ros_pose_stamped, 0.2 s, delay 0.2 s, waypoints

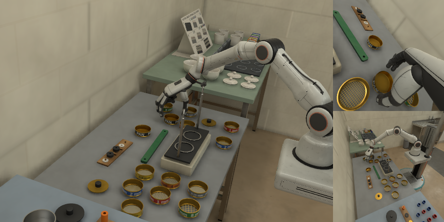R 755 -255 796, -1 0 -100, 87 50 -1, 96, tips 21 8 177, 34 125 178, 8 126 178, -14 57 94, -31 55 85. Base. Camera 223 1408 1688, 29 -84 -45, -93 -37 9
pose: {position: {x: 0.7547, y: -0.2550, z: 0.7965}, orientation: {x: -0.501, y: -0.866, z: 0.003, w: 0.002}}
gripper: {position: 0.0964}
thumb: {thumb_x: 0.0214, thumb_y: 0.0078, thumb_z: 0.1766}
index: {index_x: 0.0335, index_y: 0.1252, index_z: 0.1781}
middle: {middle_x: 0.0085, middle_y: 0.1257, middle_z: 0.1779}
ring: {ring_x: -0.0143, ring_y: 0.0568, ring_z: 0.0940}
little: {little_x: -0.0305, little_y: 0.0555, little_z: 0.0848}
base: {forward: 0.0000, left: 0.0000, turn_left: 0.000}

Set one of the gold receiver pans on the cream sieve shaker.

pose: {position: {x: 0.7555, y: -0.2568, z: 0.7745}, orientation: {x: -0.503, y: -0.864, z: 0.002, w: 0.000}}
gripper: {position: 0.0689}
thumb: {thumb_x: 0.0215, thumb_y: 0.0227, thumb_z: 0.1766}
index: {index_x: 0.0335, index_y: 0.1101, index_z: 0.1781}
middle: {middle_x: 0.0094, middle_y: 0.1106, middle_z: 0.1779}
ring: {ring_x: -0.0137, ring_y: 0.0569, ring_z: 0.0935}
little: {little_x: -0.0298, little_y: 0.0555, little_z: 0.0845}
base: {forward: -0.0002, left: -0.0003, turn_left: 0.000}
